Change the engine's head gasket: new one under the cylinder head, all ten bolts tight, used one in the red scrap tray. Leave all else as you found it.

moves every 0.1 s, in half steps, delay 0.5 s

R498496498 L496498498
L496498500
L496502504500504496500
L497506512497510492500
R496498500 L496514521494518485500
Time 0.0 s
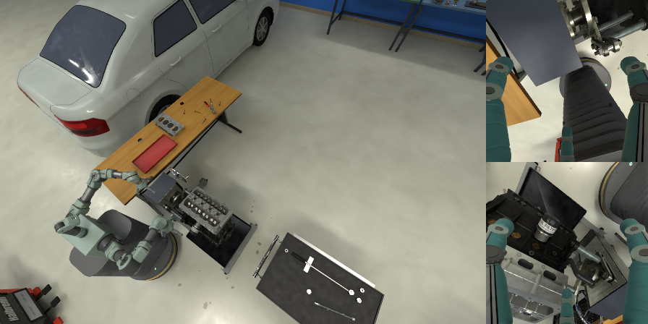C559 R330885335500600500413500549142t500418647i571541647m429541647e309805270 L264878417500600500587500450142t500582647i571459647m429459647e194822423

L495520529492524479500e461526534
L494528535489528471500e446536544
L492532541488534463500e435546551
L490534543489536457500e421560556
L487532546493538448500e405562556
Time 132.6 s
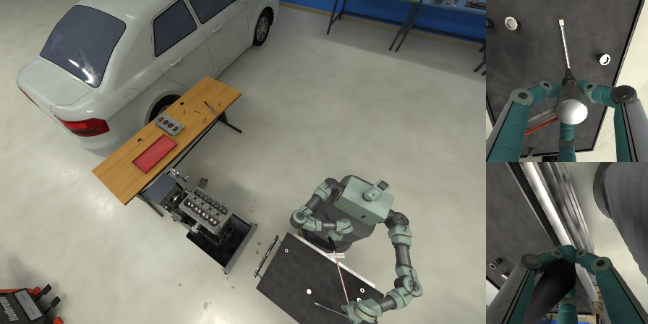C559 R615887313486598484599515501002t500493648i502507647m512495638e555821334 L616872211497599486501486401014t500522645i511493645m491495645e683825245

Lt498468480 B500467493
L500492504t498468480 B500461491
Lt498468480 B500456490
Lt498468480 B500451489
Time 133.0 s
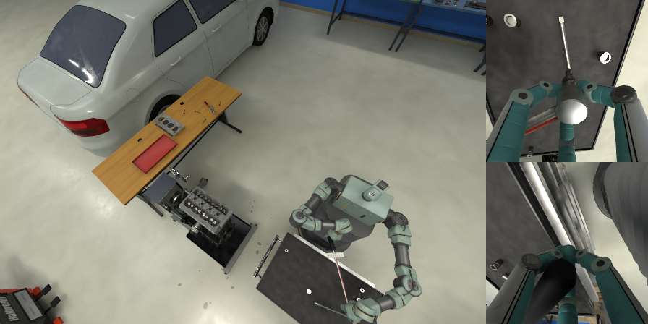C559 R613887314485598484599515501002t500493648i502507647m512495638e553821336 L614872212497599486501486401014t500522645i511493645m491494645e680825247

Lt498468480 B500446489
Lt498468480 B499441487
Lt498468480i469525468 B499437486
Lt498468480 B499433485
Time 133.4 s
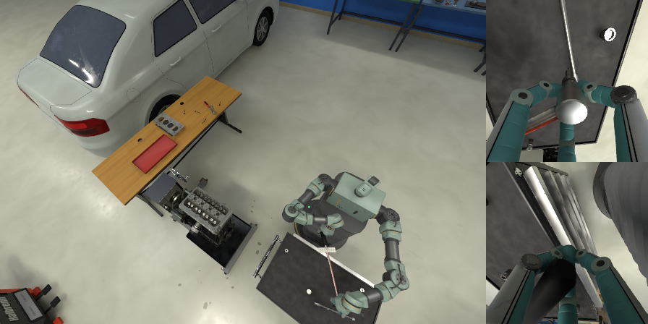C559 R601887323485598484599515499002t500493648i502507647m512495638e542822346 L601872221497599486499486401014t500522645i511493645m491494645e668825254

Lt498468480 B500430485
Lt498468480 B499427484
Lt498468480 B499425484
Lt498468480 B499423483
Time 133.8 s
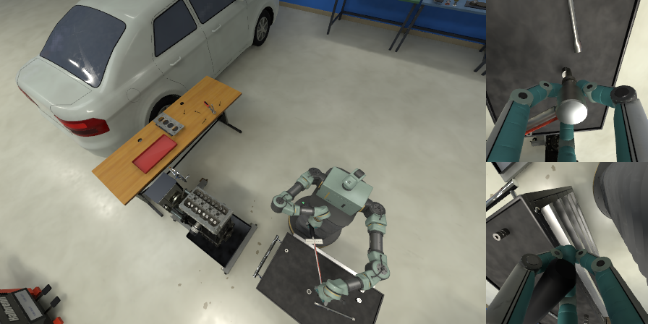C559 R583887337485598485599515496002t500493648i502507647m512495638e524821362 L579872235496599486496486401014t500522645i511493645m491494645e647825266

Lt498468480 B499421483
Lt498468480i469524469 B499420482
Lt498468480 B499419482
Lt498468480 B499420482
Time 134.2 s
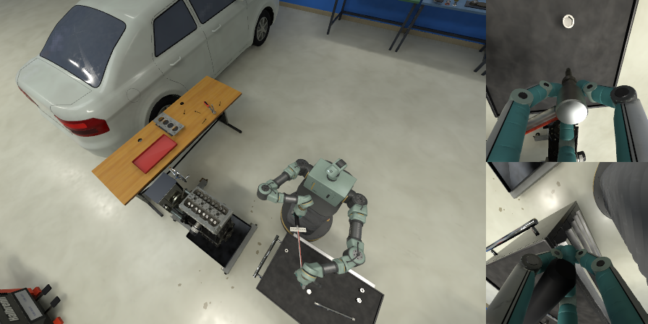C559 R559887357484598485599515491002t500493648i502507647m512495638e502821384 L551872256496599486491486401014t500522645i511493645m491495645e621825283

Lt498468480 B499420483
Lt498468480 B499422483
Lt498468480 B499423483
Lt498468480 B499425483
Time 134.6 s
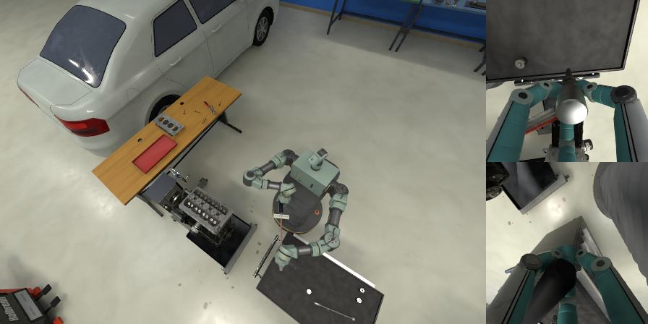C559 R531887384483598486598515486002t500493648i502507647m512495638e472821418 L517872284495599487486486402014t500522645i511493645m491495645e585825310

Lt498468480 B500427484
Lt498468480 B500430485
Lt498468480m531521472 B499434486
Lt498468479 B499438487
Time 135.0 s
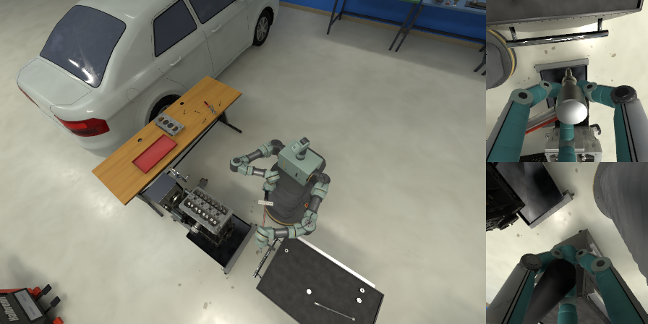C559 R506887410483598487597515481002t500493648i502507647m512495638e450821446 L488872310494599487481486403014t500522645i511493645m491495645e557825333

Lt498468479 B500442487
Lt498468479 B500447488
Lt498468479 B500452489
Lt498468479 B500457491
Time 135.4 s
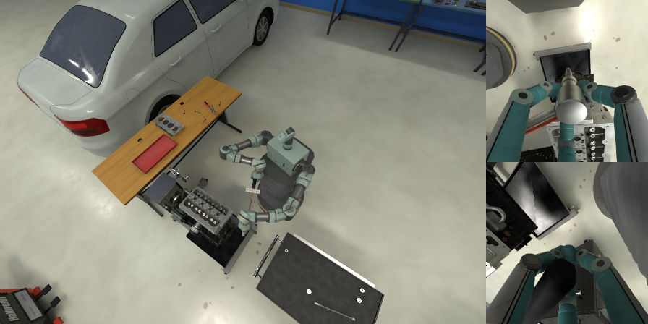C559 R485887434482598488596514477002t500493648i502507647m512495638e430821472 L462872335494599487477486404014t500522645i511493645m491495645e533825355

Lt498468479 B500462492
Lt498468480 B499468493
Lt498468480 B500474494
Lt498468480 B500480496
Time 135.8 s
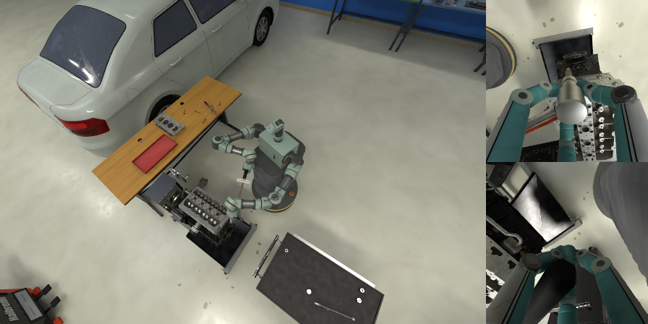C559 R471887452482598488596514474002t500493648i502507647m512495638e419821488 L445872354493599487474486404014t500522645i511493645m491494645e519825368

Lt498468480i470525470 B500487497
Lt498468480 B500493499
Lt498468480
Lt498468480
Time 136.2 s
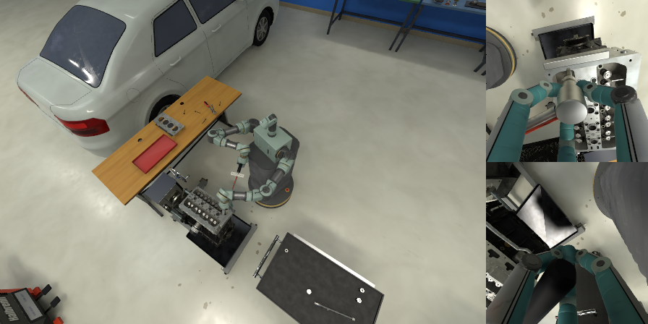C559 R460887466482598488595514472002t500493648i502507647m512495638e410821504 L432872368493599487472486405014t500522645i511493645m491495645e506825381

Lt498468479
Lt498468479
Lt498468479
Lt498468479
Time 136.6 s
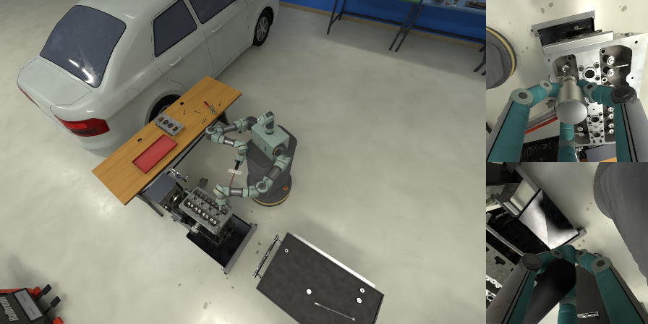C559 R456887472482598489595514471002t500493648i502507647m512495638e406821509 L427872374493599487471486405014t500522645i511493645m491495645e501825386

Lt498468479
Lt498468479
L502494502t498468479
Lt498468479
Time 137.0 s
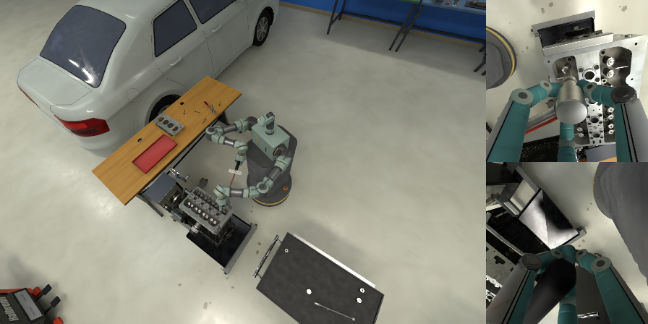C559 R456887471481598489595515471002t500493648i502507647m512495638e406821509 L427872373493599488471486405014t500522645i511493645m491495645e501825386

Lt498468479
L502494504500500500500t498468479
R498518498496498500500 L504506502498500500500t498468479
R491556489488496503500 L506522499496498500500t498468479
R489570487486496503500 L508528497t498468479
R491548491 L504518500496498500500t498468479
L502502504t498467479
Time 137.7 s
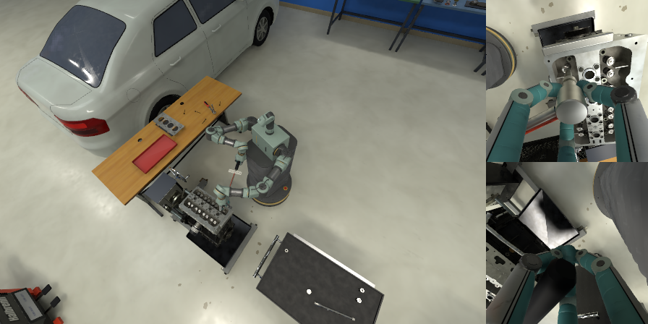C559 R456887471482598489595515471002t500493648i502507647m512495638e406821509 L427872374493599488471486405014t500522645i511493645m491495645e501825386

Lt498467479
Lt498467479
Lt498467479
R502500502500500502500 L501500506t498467479i470524471
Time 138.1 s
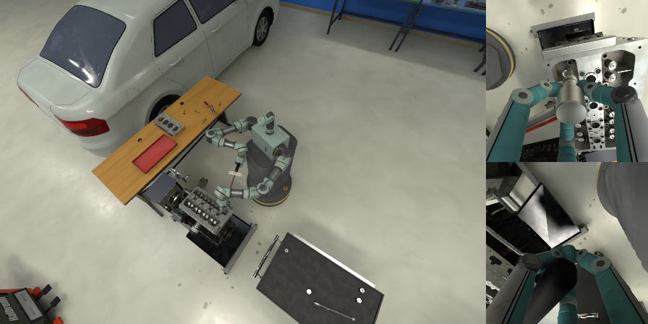C559 R454897469481597483595514472002t500493648i502507647m512495638e404832509 L428877372493599486472485405014t500522645i511493645m491495645e502828385

R500510502500502504500 L501510506500502504500t498467479
R500520502e501526494 L501518506t498467479
R498524500500502504500e500534496 L500522504t498467479
R500522498 L500522504500500502500t498467479
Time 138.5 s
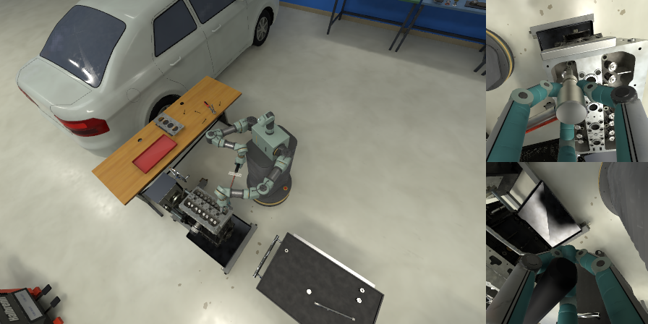C559 R454897469480596482595514472002t500493648i502507647m512495638e404833509 L428877372493599485473484405014t500522645i511493645m491495645e502828385

R498518498 L498518504t498467479
R500512500 L500512504t498467479i471524471
Lt498467479
Lt498467479
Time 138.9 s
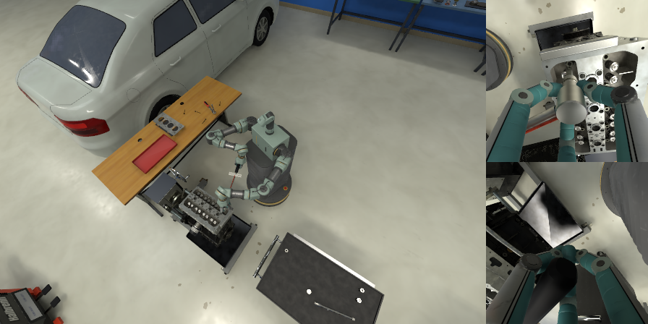C559 R454900469478596483595516471002t500493648i502507647m512496638e404836508 L428880372492599486472484405014t500522645i511493645m491495645e503830384

Lt498467479
Lt498467479
Lt498467479
R500498502 L501496506t498467478
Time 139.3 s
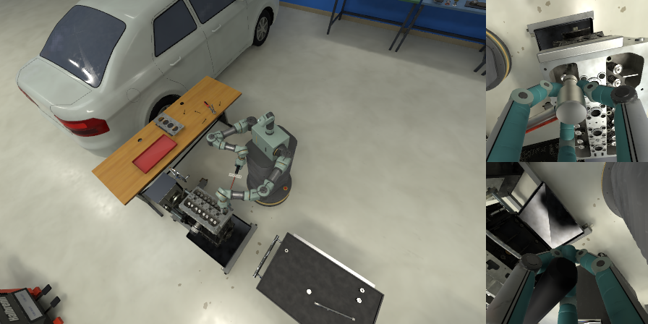C559 R453904469478596483594516471002t500493648i502507647m512496638e404839508 L427883372491599486473484405014t500522645i511493645m491495645e503833383

R498502500 L498500504t498467478
R498506500 L498504504t498467478
R498508500 L498506504t498467478
R500506500 L500506504t498467478
R500506500 L500504504t498467478
R500504500 L500504504t498467479
R500506500 L500504504t498467479
